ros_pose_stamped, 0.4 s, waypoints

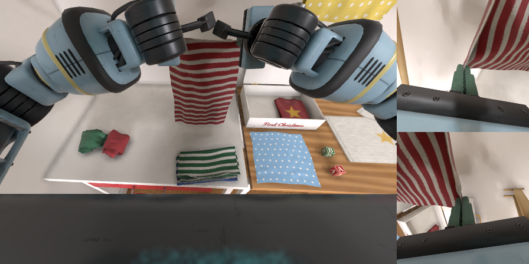R 589 -117 538, 91 6 -41, 41 3 91, 2. L 580 74 552, 91 7 -40, -40 -2 -92, 2. Base. Head 0 55. Camera 144 0 737, 57 0 -82, 0 -100 0
right_pose: {position: {x: 0.5894, y: -0.1169, z: 0.5383}, orientation: {x: 0.573, y: 0.614, z: 0.398, w: 0.370}}
right_gripper: {position: 0.0020}
left_pose: {position: {x: 0.5802, y: 0.0739, z: 0.5523}, orientation: {x: -0.612, y: 0.571, z: -0.369, w: 0.404}}
left_gripper: {position: 0.0019}
base: {forward: 0.0000, left: 0.0000, turn_left: 0.000}
head: {pan: 0.000, tilt: 0.959}

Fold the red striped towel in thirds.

right_pose: {position: {x: 0.5893, y: -0.1169, z: 0.5377}, orientation: {x: 0.573, y: 0.614, z: 0.397, w: 0.370}}
right_gripper: {position: 0.0000}
left_pose: {position: {x: 0.5802, y: 0.0737, z: 0.5526}, orientation: {x: -0.614, y: 0.570, z: -0.371, w: 0.401}}
left_gripper: {position: 0.0013}
base: {forward: 0.0001, left: 0.0001, turn_left: 0.000}
head: {pan: 0.000, tilt: 0.957}
